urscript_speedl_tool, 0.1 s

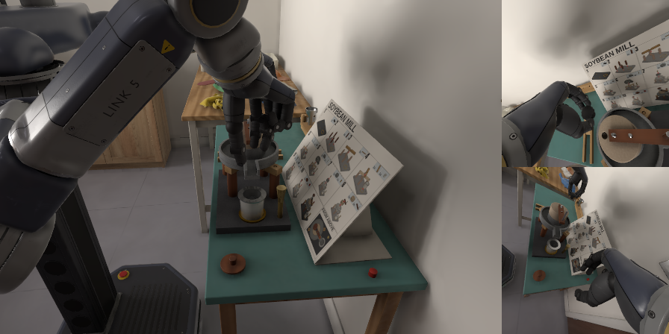R -1 200 393, 0 100 1, 49 0 87, 38, tips 15 20 125, 24 73 126, 6 73 125, -10 40 66, -21 39 59. L 26 246 829, 4 100 2, -89 5 -45, 25, tips 15 -27 124, 24 -67 125, 6 -67 125, -10 -42 56, -22 -42 51. Base. Camera 1301, 0 51 86, 100 1 0

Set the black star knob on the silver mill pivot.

speedl(in_tool([0.000, 0.000, 0.000, 0.00, 0.00, 0.00]), a=5) # right
rq_move(153) # right
set_thumb([0.000, 0.000, 0.000]) # right
set_index([0.000, 0.000, 0.000]) # right
set_middle([0.000, 0.000, 0.000]) # right
set_ring([0.000, 0.000, 0.000]) # right
set_little([0.000, 0.000, 0.000]) # right
speedl(in_tool([0.022, 0.120, 0.051, -0.04, 0.00, -0.38]), a=5) # left
rq_move(228) # left
set_thumb([0.000, 0.000, 0.000]) # left
set_index([0.000, 0.000, 0.000]) # left
set_middle([0.000, 0.000, 0.000]) # left
set_ring([0.000, 0.000, 0.000]) # left
set_little([0.000, 0.000, 0.000]) # left
set_base([0.000, 0.000, 0.00])
